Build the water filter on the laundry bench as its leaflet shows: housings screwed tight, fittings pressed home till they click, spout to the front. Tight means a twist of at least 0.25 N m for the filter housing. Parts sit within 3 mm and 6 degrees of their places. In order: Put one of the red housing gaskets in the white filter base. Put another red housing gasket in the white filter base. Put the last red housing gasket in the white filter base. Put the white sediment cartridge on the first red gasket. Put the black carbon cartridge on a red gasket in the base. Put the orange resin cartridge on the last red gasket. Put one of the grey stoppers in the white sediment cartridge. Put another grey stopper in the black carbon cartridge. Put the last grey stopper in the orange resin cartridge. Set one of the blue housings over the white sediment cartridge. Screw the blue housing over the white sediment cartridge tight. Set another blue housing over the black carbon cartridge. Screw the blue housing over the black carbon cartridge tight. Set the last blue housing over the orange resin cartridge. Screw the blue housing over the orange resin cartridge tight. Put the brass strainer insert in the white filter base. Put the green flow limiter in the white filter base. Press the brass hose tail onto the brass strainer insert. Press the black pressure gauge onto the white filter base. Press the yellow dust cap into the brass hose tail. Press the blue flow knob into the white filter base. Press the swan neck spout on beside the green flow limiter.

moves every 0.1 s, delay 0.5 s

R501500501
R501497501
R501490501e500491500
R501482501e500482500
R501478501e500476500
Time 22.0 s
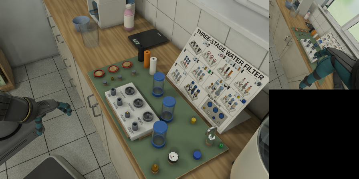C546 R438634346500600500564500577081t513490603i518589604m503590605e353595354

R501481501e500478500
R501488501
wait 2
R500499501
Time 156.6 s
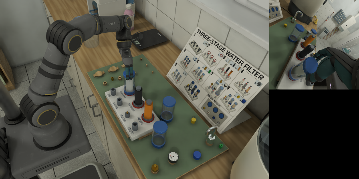C546 R492664432500600500510500400048t508510604i519570605m503570605e445593396

Rt503491500i499508500m500508500
Rt505490500i499509500m500510500
Rt506492500i498506500m500507500
Rt505496500m499502500
hold
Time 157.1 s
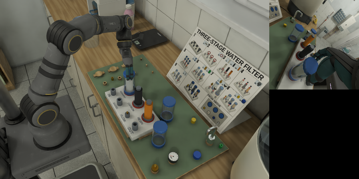C546 R492663432500600500509500400051t505508604i520572605m504572605e445593396

Rt502500500
R501494499
R501482499
R507474494500492500500
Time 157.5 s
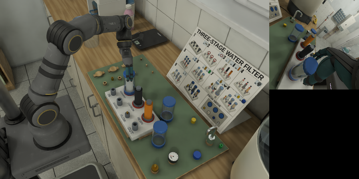C546 R492663432500600500508500400069t509499604i519580605m504581605e445593396

R517474486500478500500
R528482476500463500500
R536493469500452500500
R540502465500446500500
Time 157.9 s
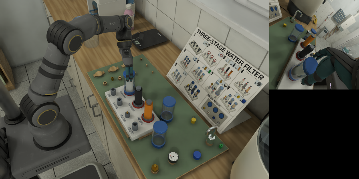C546 R492663432500600500508500400070t512498604i518580605m503581605e445593396

R542507464500443500500
R542508464500442499500
R542508464500441499500
R540508465500444499500
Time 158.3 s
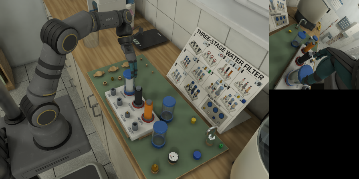C546 R497655429500600500529500404070t512498604i518580605m503581605e442590391

R537507468500449499500
R534506471501454499500
R533506472501457499500e518503482
R533507472501459499500e527507474
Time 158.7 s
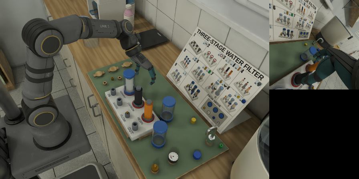C546 R511657417499600500581501441070t512498604i518580605m503581605e434584380

R529509476501465498500e530510470
R521513483502475498500
R512513491502486499500
R506510496
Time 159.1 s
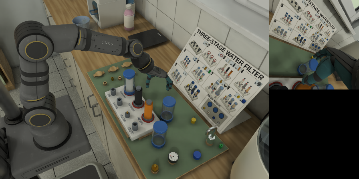C546 R523660407498600499600502500070t512498604i518580605m503581605e432582374

R502505499500498500500
hold
hold
hold
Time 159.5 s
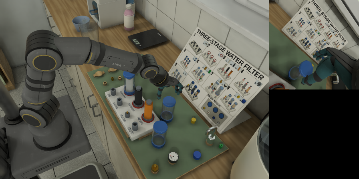C546 R533663399499600499591501541070t512498604i518580605m503581605e442585365

R500506501
R500513502
R500518502
R500517502
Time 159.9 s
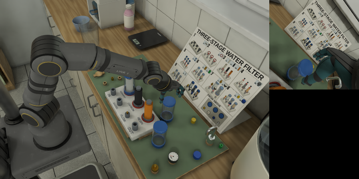C546 R534666398500600500589500546070t512498604i518580605m503581605e444586363

R500511501
R500505500
hold
hold
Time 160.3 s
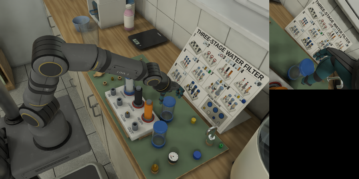C546 R534668398500600500589500546070t512498604i518580605m503581605e445586363

hold
Rt500507500i500494500m500494500
Rt500513500i500489500m500489500
Rt500513500i500488500m500488500
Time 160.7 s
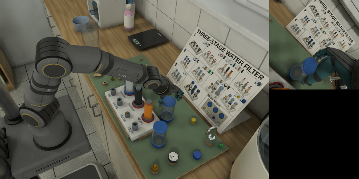C546 R534672398500600500589500546070t512498604i518580605m503581605e447587363

Rt500507500i500493500
Rt501504500i500499500m500501500
Rt501510500i500495500m501500500
Rt501516498i499491499m501498499
Rm500496499
R500494500t501517498i499487499m500493499
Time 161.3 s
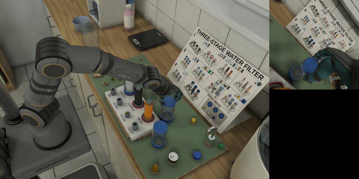C546 R534672398500600500589500546051t512508604i518572605m503572605e447587363

R500484500
R501469500
R501455500
R498445501500502500500
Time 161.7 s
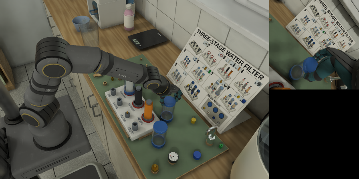C546 R534672398500600500589500546049t513510604i518572605m504571605e447587363

R493440503500505500500
R486441506500511500500
R477444511500518500500
R469452515500525500500
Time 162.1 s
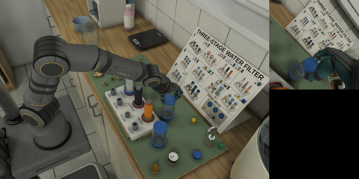C546 R534667398500600500589500546048t512510604i518571605m503570605e445586363

R460462519500531500500
R455472521500536500500
R453479522500538500500
R455486520500537500500
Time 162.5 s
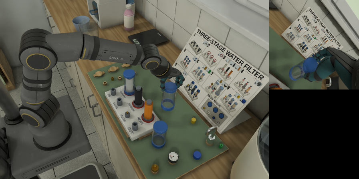C546 R532648399500600500591500541048t513509604i518571605m503570605e436583367

R458495519500535500500
R467505515500528500500e488501509
R480514509500517501500
R492516503500508501500
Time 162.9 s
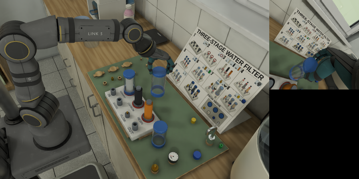C546 R520634405500600500600500509048t513509604i518571605m503570605e421580372

R498512500
hold
hold
hold
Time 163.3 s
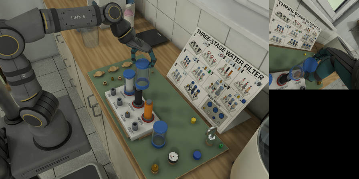C546 R505631411501600500595499468048t513509604i518570605m503570605e412581375

R501501502
R501503503500498500500
R501507503500488500500
R501510501500475500500
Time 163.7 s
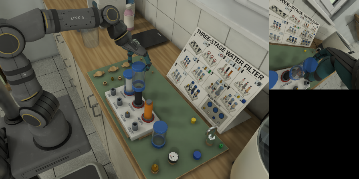C546 R502636412500600500592500461048t513509604i518571605m503570605e412581376

R500513500500458501500
R500515499501446501500
R501516499501439500500
R502516499501439499500
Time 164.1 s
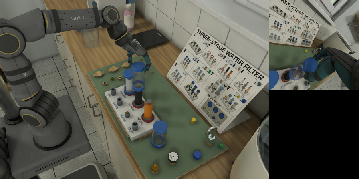C546 R502636413500600500593500463048t513509604i518571605m503570605e412581376

R502516499501439499500
R502516499501440499500
R501516499501438499500
R501516499501436499500
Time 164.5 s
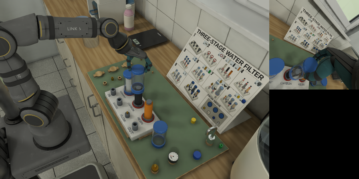C546 R502641413498600500599502512048t513509604i518571605m503570605e408581374

R501516500501434500500
R501515500501433500500
R501515500501433501500
R501514499500433501500
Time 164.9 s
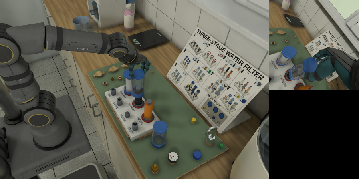C546 R502647413499600499567502574048t513509604i518571605m503570605e414580368

R501513499500434501500
R501512499500434500500
R501511499500434500500
R500510499500434500500t500517497i500488499
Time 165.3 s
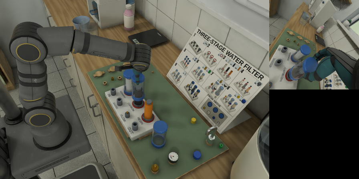C546 R502652413500600499496501600048t513509604i518571605m503570605e431581371

R500508500500440501500
R500505500500450501500
R501502500500466500500
R500501500499482500500
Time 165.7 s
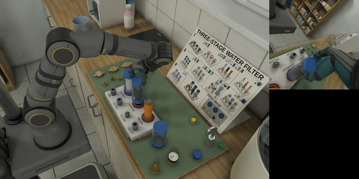C546 R502657413501600499426501567048t513509604i518571605m503570605e449589377

hold
R500500500
hold
hold
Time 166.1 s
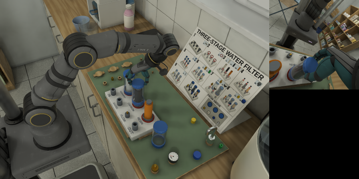C546 R502659413500600500400500505048t512510604i518570605m503570605e458596383

R501499499501500500500
R502500499501500501500
R503502499t502517498
R502505500
R501505500
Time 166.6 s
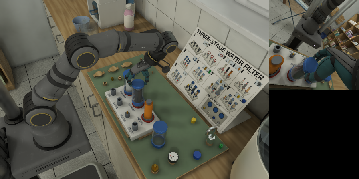C546 R502660413500600499400500495048t511510604i518570605m503570605e459598384

hold
hold
hold
R501500499500512500500
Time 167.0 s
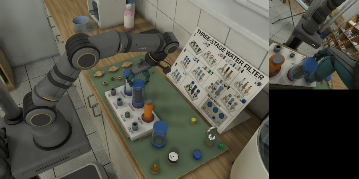C546 R503660413499600500400499495048t512510604i518570605m503570605e460598384

R501500499500525500500
R500500499500543500500
R501500500500555500500
R501500500501563500500
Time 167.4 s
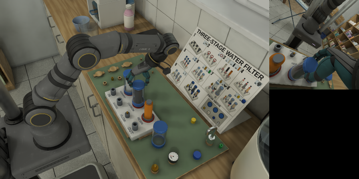C546 R503661413499600500400499495048t512510604i518571605m503570605e460599384

R501500500501566500500
R501500500501567500500
R501500500500566500500
R501500500500566500500
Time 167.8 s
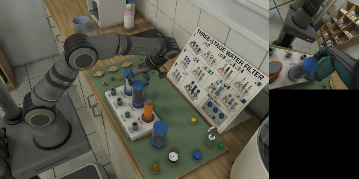C546 R503661413500600500404500527048t512510604i518571605m504570605e459597382

R501500500501566500500
R501500500501566500500
R501500500501565500500t502518498i499489499
R501500500500560500500
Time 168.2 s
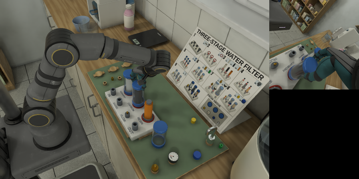C546 R503661413500600500451500587048t513509604i519570605m504570605e449589376

R501500500500555500500
R502500500500550499500
R502500500500547499500e478500507
R502499501501544499500
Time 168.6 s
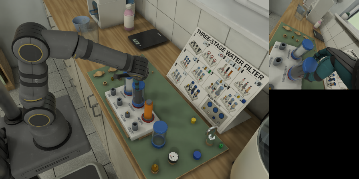C546 R503662413500600500527500596048t513509604i519570605m504570605e432582372

R502500501501544499500e484503524
R502500501501546499500
R502500500500548500500
R502500500500548500500e507503522
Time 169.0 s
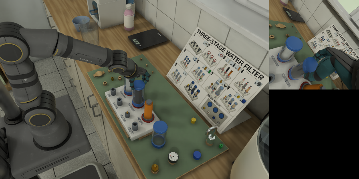C546 R502662413500600500580500561048t513509604i518570605m504570605e419580369

R502500500500546499500e514502518
R502498499500544499500e509506529
R502498499500546499500
R502499499500553500500
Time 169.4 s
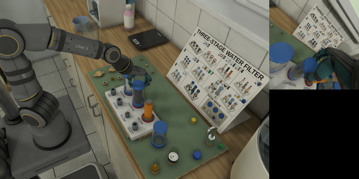C546 R502662413500600500599500512048t512509604i518570605m503570605e413581375

R502500500500560500500i499490499m499497500
R502501500501565501500
R502501500501566501500e532541554
R501501500501566501500
